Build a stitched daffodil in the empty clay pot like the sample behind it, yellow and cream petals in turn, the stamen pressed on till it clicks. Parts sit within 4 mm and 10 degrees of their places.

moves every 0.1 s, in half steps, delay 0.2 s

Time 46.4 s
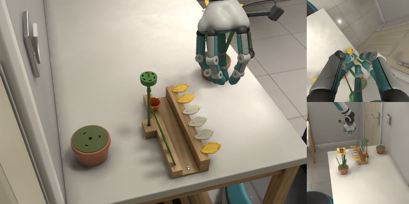C543 R534617396508586450404494474022t500480646i519494647m511515646r489515647l482494647e590483447

hold
R504498500 B500499500
hold
hold
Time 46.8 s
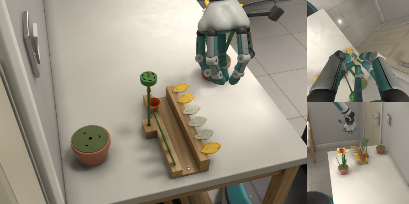C543 R534617395508587450404494474022t500480646i519494647m511515646r489515647l482494647e590483447

hold
hold
R469510491
R436524480
R418534474
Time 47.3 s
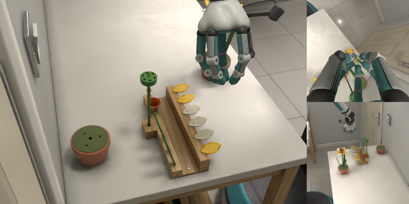C543 R533617395508586450404494474022t500480646i519494647m511515646r489515647l482494647e588485447

R416536472
R416540472
R420542472
R432546473
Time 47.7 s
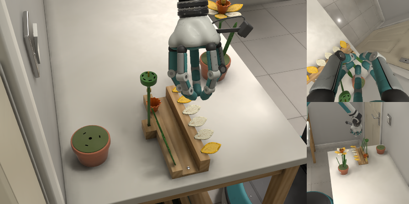C543 R515625389509587451404494474022t500480646i519494647m511515646r489515647l482494647e574497442

R446546477
R471528487
R492506497
hold
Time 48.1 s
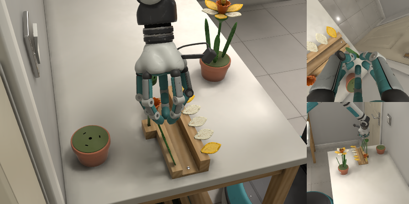C543 R501635383509587451404495474022t500480646i519494647m511515646r489515647l482494647e565510438

hold
hold
hold
hold
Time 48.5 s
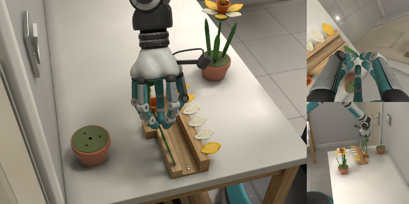C543 R501635383508586450404494474022t500480646i519494647m511515646r489515647l482494647e565510438

hold
hold
R501498506
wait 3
R502504500
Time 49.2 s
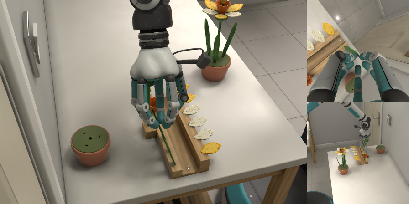C543 R501635383508586450404494474022t500480646i519494647m511515646r489515647l482494647e565510438

R504514498
R507528495
R509538493
R509538493500502500500
R509532495t500501500i497500499m499499500r501498500l501501500
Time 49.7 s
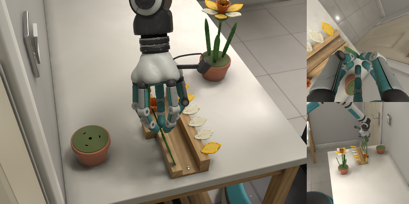C543 R501639382508586450404494474022t500480646i519494647m511515646r489515647l482494647e564512437

R504522496t500505500i494501499m498497500r503496500l504502500
R504514498r503496500
Rt500505500i496502500m497496500r503495500l503503501
Rt500505500i501500500m497496500r503495500l498501501
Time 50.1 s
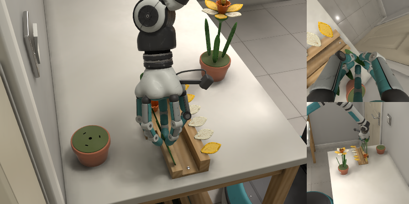C543 R503646380508587451403494475017t500483647i516495647m510514646r491513647l486494646e562516435

Rt500505500m497496500r503495499
Rt500505500m497496500r504495499
Rt500505500m497496500r504495502l498501500
Rt500506500m499499499r505495502
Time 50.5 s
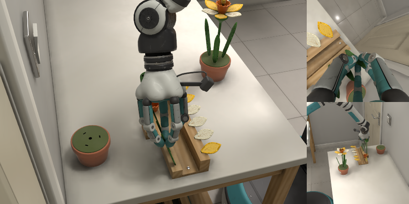C543 R503647380508587451403494475007t500489647i516494647m508510647r493508647l486494647e562516435

Rt500503498i496502498m497496497r505494499l503502499
R500496502t500507495i490504495m492490493r508490490l510504495
R500490502t500511491i484506490m488485488r511485484l516506490
R500480502t500514491i483506489m488484487r513485483l517507489
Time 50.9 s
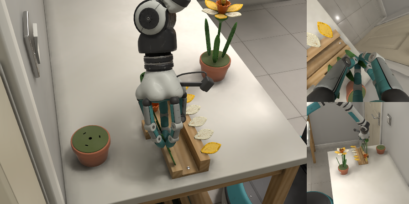C543 R503647380508587451403494475003t500491648i516495647m508509648r495506651l486494646e562516435

R500468500t500513492i485506491r513486486
R498460498l516506490
R494458495498506500500i488505493r512486487
R473452489498522498500
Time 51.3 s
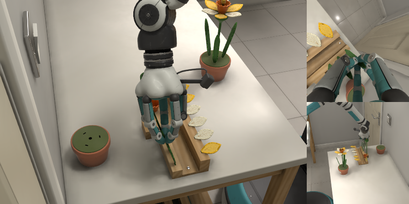C543 R503643380508587451403494475001t500493646i512495645m506508646r495505648l488495645e564513436

R449450487498538496500t500508495i493503496m492489492r509491492l511503494
R430454501498546496500r509492492
R418464520498546496500i493504496r509491492
R412474534498546498500t499509495r510489491
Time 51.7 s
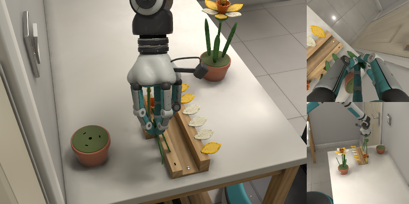C543 R494633377499586449400496495001t500492646i512495645m505508646r494505647l488496645e565510437

R414480540498546498500
R417482544498546496500t499510494m492488491r510489490l512503493
R419486549498548496500t499509495i493504496m492488492r510489491l511502494
R421492553498548498500t499509495
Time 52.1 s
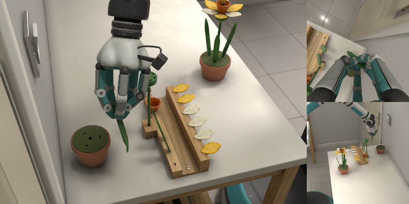C543 R475628385484586451404499529001t500492646i512495645m505508646r494505647l488496645e562513440

R426498557498546498500t499510494r510489490
R440506559498540498500t499511493i491505494m491486490r511487488l513503492
R457510552500534498500t499510494i493504496m492487491r510488490l511503493
R479508532500520498500t499509495m492488492r509489491l510502494
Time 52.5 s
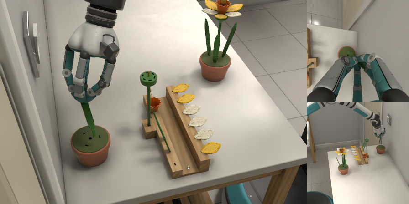C543 R457627396471586458420503560001t500492646i512495645m506508646r494505647l489496645e558518444

R497500512t499509495i494504497
Rt499509495
Rt499509494
hold
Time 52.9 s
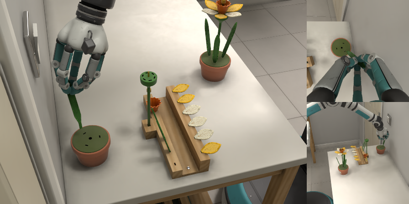C543 R453629402468587462428504570001t500492646i512495645m506508646r494505647l489495645e557519445

Rt499509494
Rt499509494
Rt499509495m493488492
Rt499509495
Rt499509495l510503495
Rt499510494r509488490
R502502502t498510494
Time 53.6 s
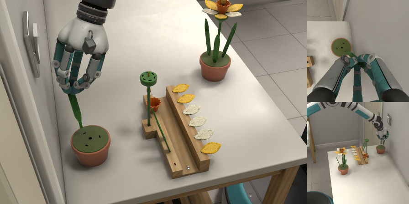C543 R453629402468587462428504569001t500492646i512495645m506508646r494505647l489495645e557519445

R504508502502498500500t498510494
R506514503502496500500t498510494
R506518501502494498500t498510494
R504516502t498510494
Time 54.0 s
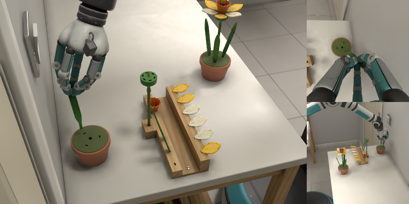C543 R453631402468587462427503568001t500492646i512495645m506508646r494505647l489495645e557520445

R502512502t498510495i494504497
R502512502t498510495m493487492
R504514502t498510494
R504520502t498510493i492505495m492486490r510486488l511503493
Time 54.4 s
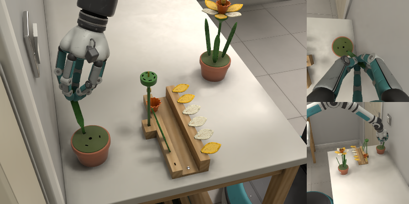C543 R453634402469587462426503567001t500492647i513495646m506508646r494505647l489495645e556523445

R504524500t498511492i490505494m491484488r511484486l512504492
R506526499t498512492i489505493m490482487r512483485l514504491
R506526497i485505491m488484488r512486488l514506491
R508526497
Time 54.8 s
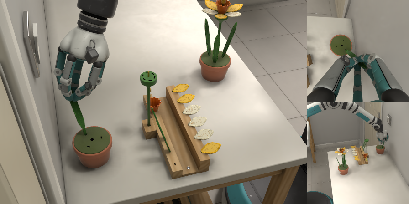C543 R453635403469587462426503567000t500493645i512496645m506509646r495505646l489495644e555524445

Ri486504491
hold
hold
hold
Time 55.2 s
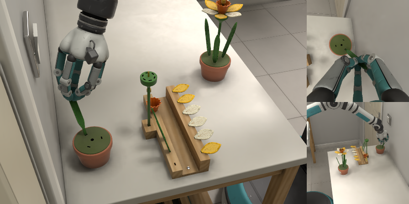C543 R453635403469587462426503567000t500494645i511497644m506509647r495506647l489496644e555524445

R509520495
R506518497
R504510498
R504504502
R504494502
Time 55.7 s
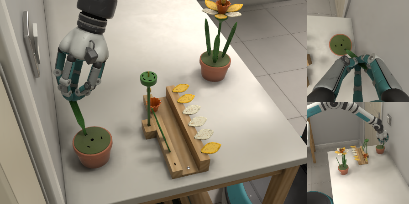C543 R453635403469587462426503567000t500494645i511497644m506509647r495506647l489496644e555524445

R506486503
R506478501
R504474500t500508495i492503495m493489492r510490491l509503495
R504480500
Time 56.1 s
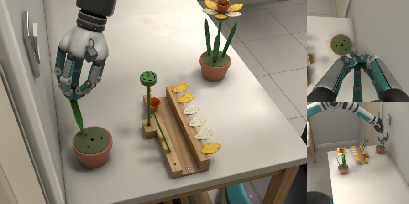C543 R453633403470588462426503567000t500493645i511496644m505509647r495505647l490496644e556523445

R504488502
R504492502m492488492
R502496502
hold
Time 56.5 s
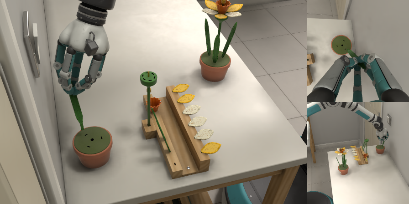C543 R454630403470587462426503567001t500493646i511496645m505509647r495505647l490496644e557520445

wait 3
Rr511491491l509502495
hold
hold
R504498500502496500500r509489491
R504500498502494502500
R504502496504490502500
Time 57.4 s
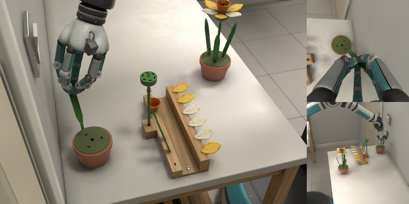C543 R453630403470587462426503567001t500493646i511496645m505509647r495505647l490496644e557520445

R506504497506484503500
R507504495508482505500
R507504493508482505500
R505504494506488503500
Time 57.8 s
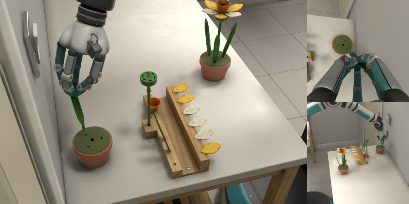C543 R454631402472588463420499560001t500493646i511496645m505509647r494505647l490496644e557521445

R502506498502494500500
R502506500
R502506502m493488492r510490492
hold
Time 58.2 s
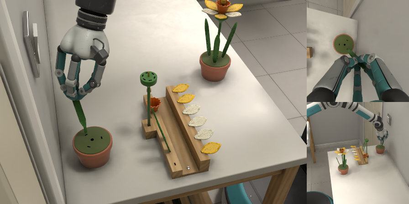C543 R455632400473589464415496553001t500493646i511496645m505509647r494505647l490496644e556523444

hold
hold
hold
hold
hold
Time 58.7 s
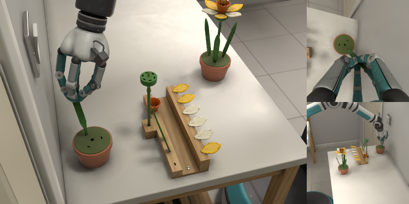C543 R455633400473589464415496553001t500492646i511496645m505509647r494505647l490496644e556523444

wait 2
R502500502
R502504502
R502506502
R502504502
R502504502500498502500
hold
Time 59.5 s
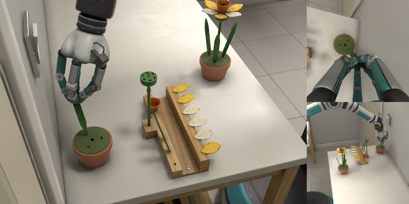C543 R455635400473589464415496553001t500492646i511496645m505509647r494505647l490496644e556524444

R502502502500500500500
hold
hold
hold
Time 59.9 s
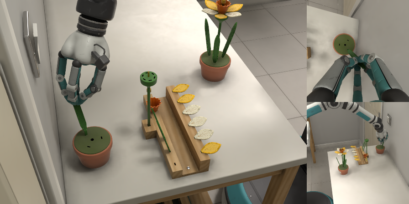C543 R455636400473589464415496553001t500492646i511496645m505509647r494505647l490496644e556524444

Rt500509495m494488493r510491492l509501495
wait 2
R502500502
R502502502
R502504502
R502506502
R502510502
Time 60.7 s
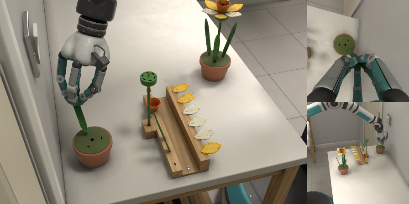C543 R455636400473589464415496553001t500492646i511496645m506509647r495505647l490495644e555525444

R502510502
R502506502t501510494l509503495
hold
hold
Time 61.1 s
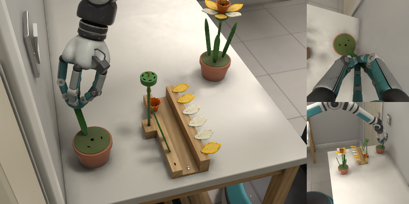C543 R455639400473589464415496553001t500492646i511496645m506509647r495505647l490495644e555526443

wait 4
Rt500505497i496502497m497494496r505496496l504502497
Rt500501500i499500500m500499500r500499500l501500500
Rt500499500i501500500m500501500r500501500l499500500
Rm501500500
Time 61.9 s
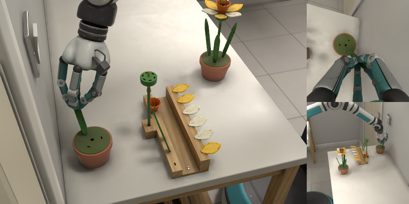C543 R455639400473589463415496553002t500492646i512496645m506509647r494506647l490496644e555526443

R502500502t500499499i501500499m501500499r500501499l499499499
Rt500499499m501500499
Rt500494500i505499500m503504499r497505499l494498501
Rt500491501i508498501m504505500r495508500l491498502
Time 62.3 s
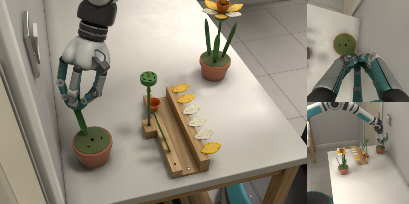C543 R455639400473589464415496553005t500491646i514495645m507511648r493507648l489496644e555526443

Rr496508500
Ri504499501m502502500
Rt500498500i501500501l499500501
Ri499500501l501501501
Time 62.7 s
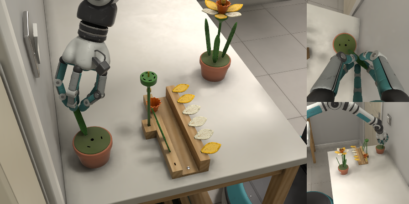C543 R455639400473589464415496553020t500482647i521493646m511515647r489514647l481493646e555526443

Ri498501501
Ri497501500
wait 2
R502490504
R503482506
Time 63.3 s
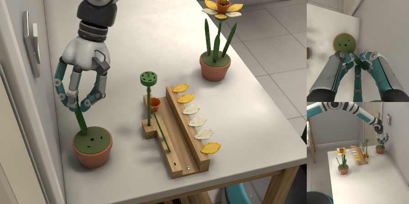C543 R455639400473589464415496553022t500481646i519494646m511515647r489516647l481494647e555526443

R503468510
R507458513502498500500
R517450510510494499500
R530450501520486498500
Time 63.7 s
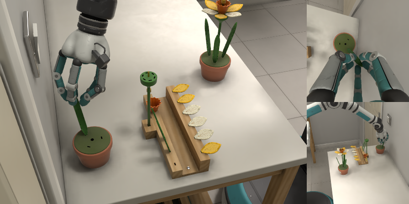C543 R455633402473589464415495552022t500481646i518494646m511515647r489516647l481494647e556522444

R554468483533476495500
R571486471545470492500
R580498461551466493500
R580504461551466493500
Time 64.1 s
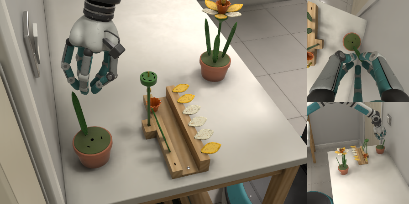C543 R464626400479595478409489539022t500481646i518494646m511515647r489516647l481494647e560515442

R580510461551466493500
R580514461551466493500
R580518461551466493500
R580520465549466493500
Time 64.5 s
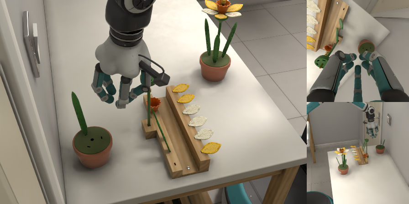C543 R483628392486598515401485505022t500481646i518494646m511515647r489516647l481494647e568513425

R571528471547468494500
R560532478541472496500
R535520487524484496500
hold
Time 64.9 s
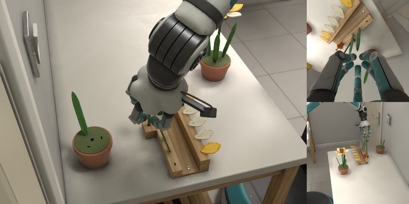C543 R498634385482588544403492477022t500481646i518494646m511515647r489516647l481494647e574520411

R502498504
R502498504
R502498502500500500500
hold
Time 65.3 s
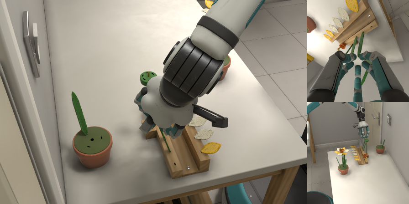C543 R500635385482586547403494475022t500481646i518494646m511515647r489516647l481494647e574521410

hold
hold
R502506504
R503514506
R503528510
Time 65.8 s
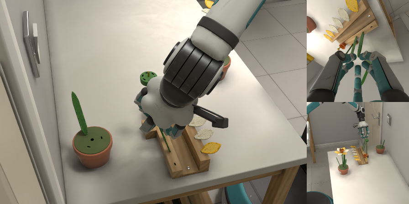C543 R500635385482586547404494475022t500481646i518494646m511515647r489516647l481494647e574522410

R505538513
R505538513
R503532510t500501500i499500500m499498500r501498500l502501500
R503522508t500505500i496501500m497496500r503496500l506502500
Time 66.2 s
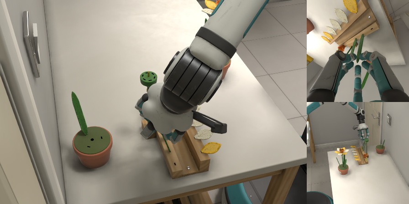C543 R500641387482586547403494475022t500481646i518494646m511515647r489516647l481494647e573524410

R501510506m497496500r503496500
R502502504t500505500i495502500m497495499r503495499l506502499
Rt500505500i500501500m497495500r503495500l501500499
R502500502t500505500i501500500m497496500r503496500
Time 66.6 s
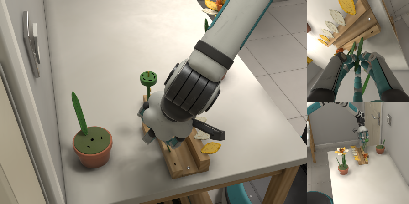C543 R500646388482586547403494475015t500485647i516495647m509512647r491513647l484495648e572527409

Rt500505500m497496500r503496500
Rt500505500m495495502r505495501l502500499
Rt500501499i499500499m495494501r503497499
Rt500505496i492502496m494493493r506493493l509503495
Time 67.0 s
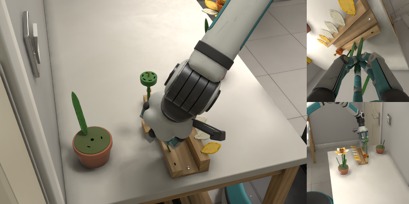C543 R501647388482586547403494475005t500490647i516495647m507508647r493509648l484495647e572527409

R500496502t500509493i486504492m490488486r510487488l515505491
R500490502t500513492i482506489m488486483r513484485l519506488
R500478504t500511494i484505491m489488488r511486489l516505491
R500470504t500511494i482505490m488487488r512485488l517506490
